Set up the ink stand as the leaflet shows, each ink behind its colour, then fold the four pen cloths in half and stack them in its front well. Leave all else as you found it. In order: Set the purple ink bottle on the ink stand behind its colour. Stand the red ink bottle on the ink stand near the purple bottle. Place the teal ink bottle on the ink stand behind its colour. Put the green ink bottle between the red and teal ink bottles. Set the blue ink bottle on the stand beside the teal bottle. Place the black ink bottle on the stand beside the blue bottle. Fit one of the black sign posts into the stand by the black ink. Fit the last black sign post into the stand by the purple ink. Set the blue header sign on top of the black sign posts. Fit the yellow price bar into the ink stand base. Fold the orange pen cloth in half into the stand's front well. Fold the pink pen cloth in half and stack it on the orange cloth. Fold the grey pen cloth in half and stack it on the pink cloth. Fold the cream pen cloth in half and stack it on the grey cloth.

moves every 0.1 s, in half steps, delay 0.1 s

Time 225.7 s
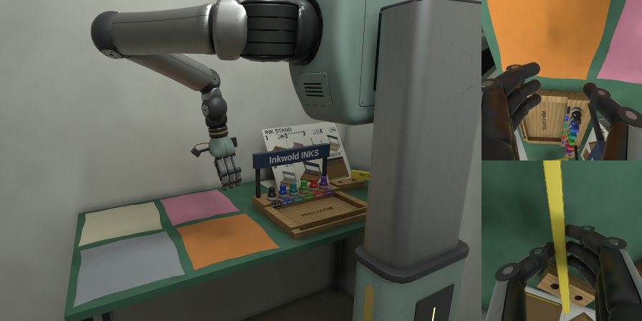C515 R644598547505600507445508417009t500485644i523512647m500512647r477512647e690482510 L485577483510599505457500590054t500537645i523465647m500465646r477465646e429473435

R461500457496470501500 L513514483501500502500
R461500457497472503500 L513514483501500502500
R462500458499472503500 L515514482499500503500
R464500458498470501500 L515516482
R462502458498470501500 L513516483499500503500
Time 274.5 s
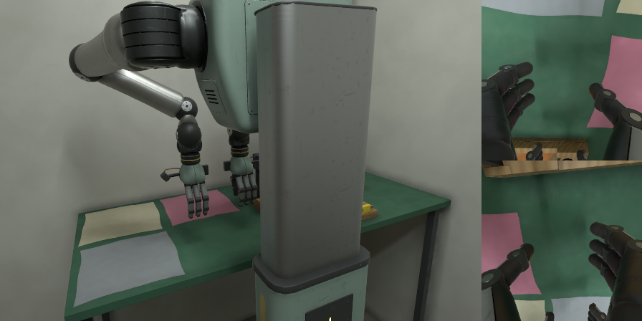C515 R494596500500600501542501409071t500454645i523543647m500543647r477544647e547494539 L456596480499600501458499591071t500545645i523456647m500457647r477457646e398484466

R442512553 L444512558
R450514556497500499500 L450514561
R458516562 L455516565498500501500e505492507
R466518570 L464518570
R471520574 L470518577500500500500
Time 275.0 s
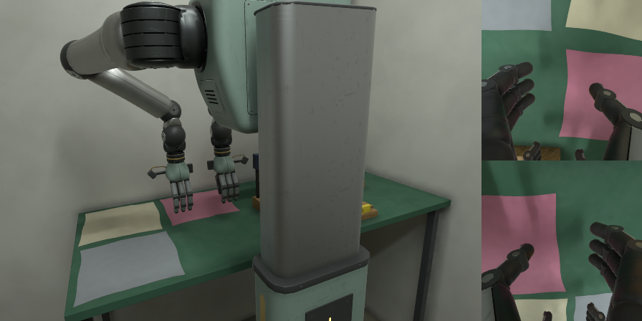C515 R479600516501600498542498409072t500454645i523543647m500543647r477544647e541494537 L442600497501600498458502591071t500545645i523456647m500457647r477456646e395483463

R475520573 L474520575
R476520570 L473520573
R474522571 L475524573
R476526568 L476526570
R482528555 L480528558
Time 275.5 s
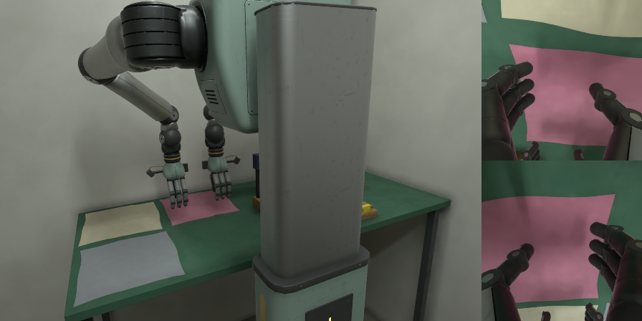C515 R472605537501600498542498409072t500454645i523543647m500543647r477544647e535496535 L434605518501600498458502591071t500545645i523456647m500457647r477456646e402486470

R488530543 L486530543
R491524529 L492526531
R493516517 L494518519
R499510509 L497508510
hold
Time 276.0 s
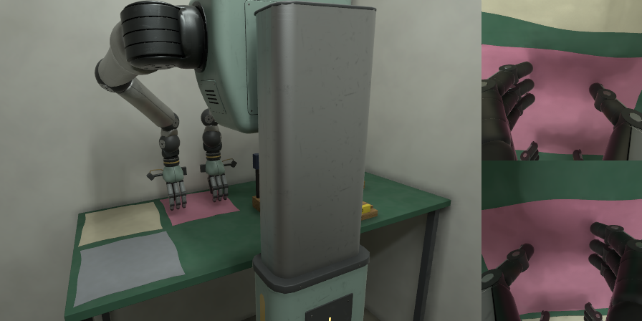C515 R469611546501600498542498409072t500454645i523543647m500543647r477544647e529500531 L431612528501600498458502591071t500545645i523456647m500457647r477456646e410492475

hold
hold
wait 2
R502500499 L504502499
hold
hold
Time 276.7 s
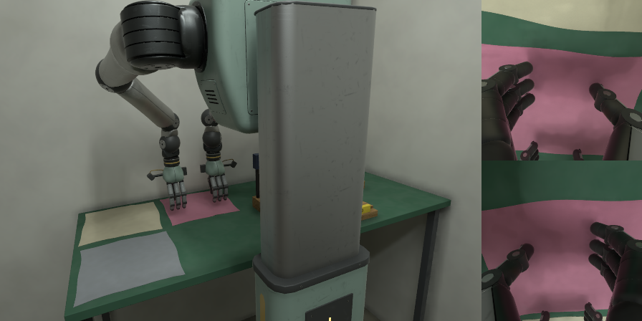C515 R469611546501600498542498409072t500454645i523543647m500543647r477544647e529500531 L431612528501600498458502591071t500545645i523456647m500457647r477456646e410493475

hold
R504506499 L502504499
R504514499 L504512499
R506518500 L503518497
R504516501 L503518497
R504514499 L502514499
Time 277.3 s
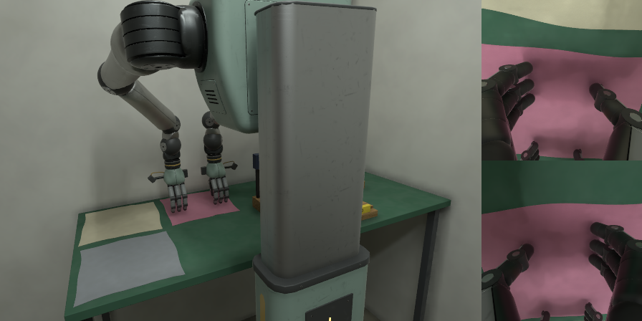C515 R470614547501600498542498409072t500454645i523543647m500543647r477544647e529502530 L432614528501600498458502591071t500545645i523456647m500457647r477456646e411494475

R501510497 L501510497
R502508499 L501506497
L501506497
L501508497
hold
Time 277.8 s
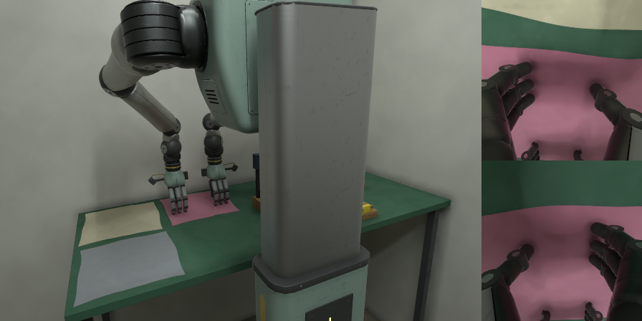C515 R470615547501600499542499409071t500455645i523543647m500543647r477544647e528503530 L432616528501600499458501591071t500546645i523456647m500457647r477456646e412496476

R501508497i500501499
hold
Lm500499500
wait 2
Rt500504500i500496500m500497500r500497500 L501506497t500496500i500503500m500503500r500504500
R501506497t500507500i500492501m500493500r500493500 Lt500493500i500507500m500507500r500507500
R501504497500500500500t500511500i500489501m500490500r500490500 L501506497500500500500t500489500i500510500m500510500r500510500
Rt500512500i500488500m500488500r500488500 Lt500488500i500512500m500512500r500512500
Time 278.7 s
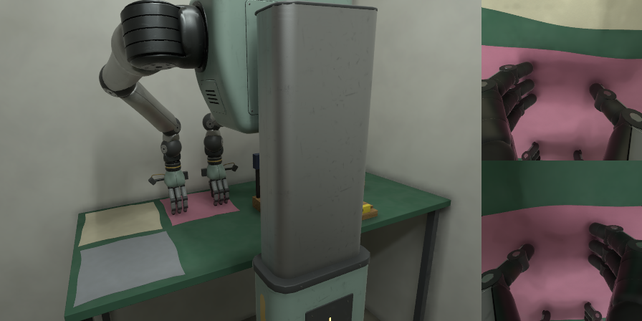C515 R470615547500600499542499409068t500456645i523540646m500541647r477542647e528503530 L432616528501600499458501591069t500545645i523458647m500458647r477460646e412496476

R502506499t500512500i500488500m500488500r500488500 Lt500488500i500512500m500512500r500512500
Rt500512500i500488500m500488500r500488500 Lt500500499i500512500m500512500r500512500
Rt500512500i500488500m500489500r500488500 L501506497t500502500i500512500m500512500r500506500
Rt500512500i500495500m500495500r500495500 Li500511500m500511500r500505500
R503506497t500506500i500494500m500495500r500495500 Li500506499m500506499r500504500
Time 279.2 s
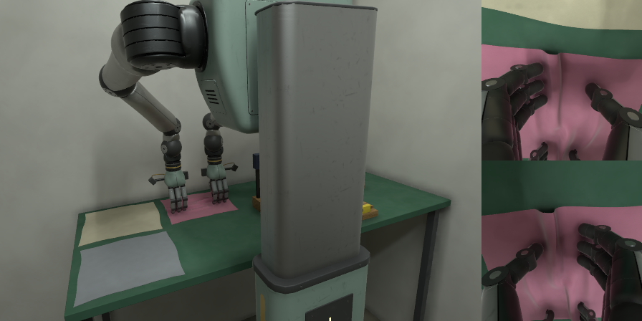C515 R470615547500600499541499409040t500468645i523528647m500526647r477525647e528503530 L432616528501600498458502591052t500540645i523470647m500470647r477475646e412496476

Rt500506500i500495500 L499504503i500501499m500506499
Rt500503499i500498499m500499499 Lt500496500i500503499m500502499r500501500
Rt500508498i500496499m500497499r500497499 L500506500t500492499i500504499m500503499r500502499
Rt500512496i500493498m500495498r500495498 Lt500488498i500507499m500505499r500504499
R503506497t500513496m500495499r500494498 Li500507499r500505499
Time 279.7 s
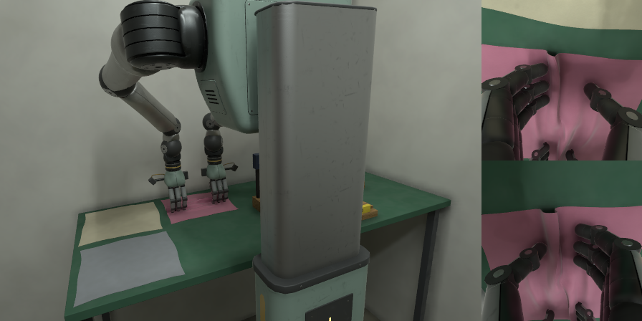C515 R469615547500600499541499409032t500472645i523524646m500522646r477522646e529503530 L432616528500600499458501591043t500537645i523475646m500476646r477478646e412496476

Rt500510497i500495499m500496499 Lt500489498m500505499r500505499
Rt500506499i500495500m500497500r500497500 Lt500491499i500505499m500505499r500505499
Rm500497500r500498500 Lt500493499i500505499m500505499r500505499
Rt500500501m500498501 Lt500495500i500505500m500505500r500505500
Rt500498502r500499501 L500502500t500495500i500505500m500504500r500505500
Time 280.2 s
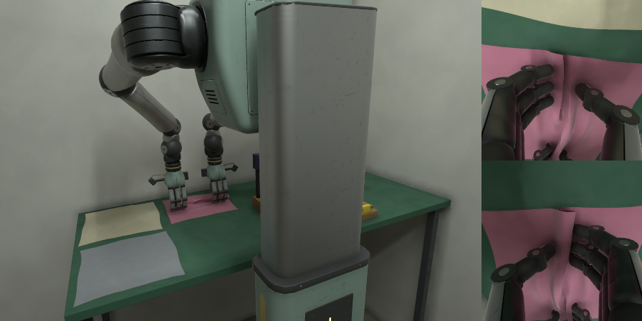C515 R470616546501600499541498409015t500484642i523521646m500516645r477516645e528503530 L432616528501600499458501591024t500525643i523482645m500483645r477484645e412496476

Rt500497502i500497500m500500501r500500501 Li500505500m500504500r500505500
Lt500495500i500505500m500504500r500505500
Rt500498501 Lt500498500
Lt500500501
Rt500498501 Lt500502501m500501501r500502500
Rm500501500 Lt500503501m500500501
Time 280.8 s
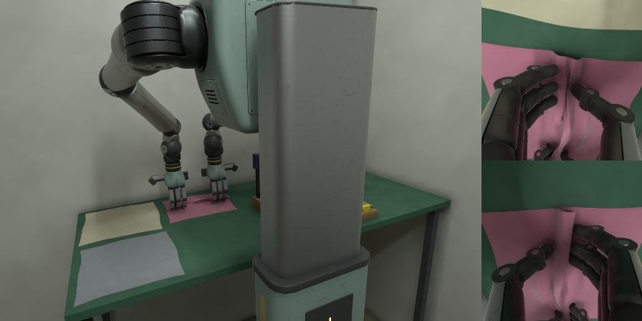C515 R470615546501600499541498409017t500481644i523521646m500516646r477516646e528503530 L432616528501600499458502591014t500521643i523488645m500489645r477489645e412496476

Rt500499500m500501500 Lt500501501
Rt500504499i500494499m500498499r500497499 L500504500t500496499i500504499m500503499r500504499
Rt500509497i500492499m500495499r500495499 Lt500491497i500506498m500506498r500507498
Rt500512496i500490498m500493498r500493498 Lt500489496i500507498m500507498r500508498
Ri500490497m500494498 L502504499
Rt500508497i500490498m500495499r500495499 L502504499t500493498i500504499m500504499r500505499
Rm500496499r500496499 L502504499i500503500m500503499r500504499
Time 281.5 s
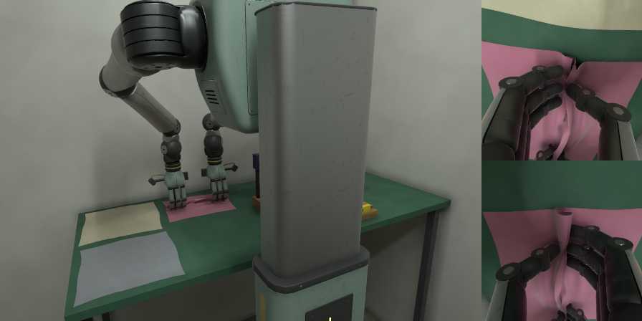C515 R470616546501600499541498409003t500490641i523515645m500511645r477510645e528503530 L432617528501600499458502591001t500513641i523494644m500495644r477495644e412496476

Rt500504499i500496500m500496500 Li500503500m500504499
R502502499t500504499i500497500r500497500 Lt500496499i500503500r500503499
R502504499 Li500503500m500505499r500503500
R502506499t500505498i500497499m500495499r500497500
Rt500506498 Lt500495499r500503500
Rm500494499 Li500503500m500506499
Li500503499
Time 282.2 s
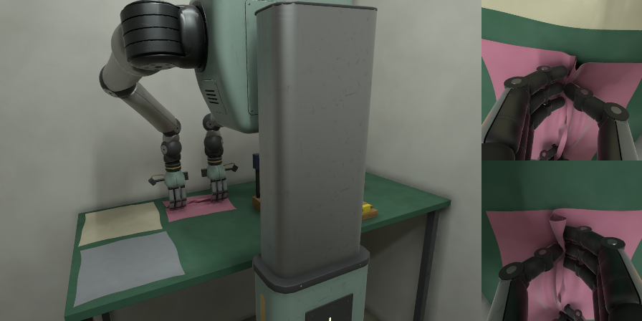C515 R470616547500600499542499409000t500493641i523506644m500509645r477504644e528503530 L432616528501600499458501591000t500511641i523498644m500495645r477499644e412496476

Rt500506498i500499500r500498500 Lt500494498r500503499
R502506499i500498500 Lt500493498i500503499m500507498r500504499
Rm500493498 L500506500i500503499
Rt500507497r500498499 L500504500
R502504499 Lt500493497i500503499m500508498r500504499
Ri500499500m500492498r500498499 Lt500492497
hold
R501506497 Li500502500m500509497
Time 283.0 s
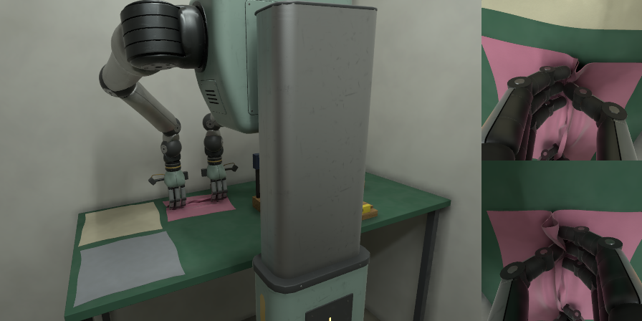C515 R470616547500600499542499409000t500493642i523504644m500509646r477503644e528503530 L432616528501600499458501591000t500510642i523502643m500495646r477502645e412496476

L502504499t500492497i500502500r500504499
hold
R502506499 Li500502499r500504498
Lt500492497i500502499m500510496r500504498
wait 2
R502502499 L501502497r500504498
R502498499 L501498497
R502492499t500508497 L500492500i500502500
R501484497 L499486498t500493497m500510496
R501480497i500499500r500498500 L501482497t500493497i500502500r500502499
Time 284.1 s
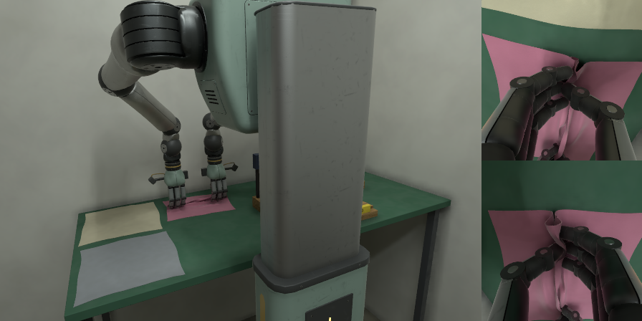C515 R470615547501600499541499409000t500493642i523504644m500510646r477503644e529502530 L432615528501600499458501591000t500508642i523504643m500496647r477505644e411495475

R501478497m500491497 L501478497r500502500
R501480497t500508496m500490497r500498500 L502478499m500511495
R502480499i500499500 L502480499
R502482499i500499500r500498499 L501484497t500493497i500501500m500512495
R502486499 L499486498
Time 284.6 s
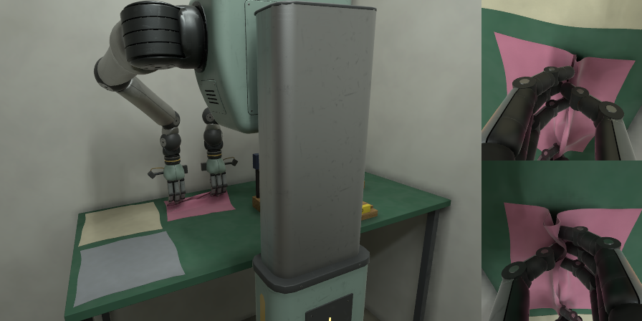C515 R470609547500600499542499409000t500494642i523503644m500510647r477501644e531499532 L432609528501600499458501591000t500507642i523506643m500495647r477507643e409491475

R501494497t500509496i500499500 Li500498500m500509495r500496500
L502498499
hold
Ri500499500m500489496 Lt500494498i500498501m500508496r500497501
L499502498t500498499i500496501m500506497r500496501
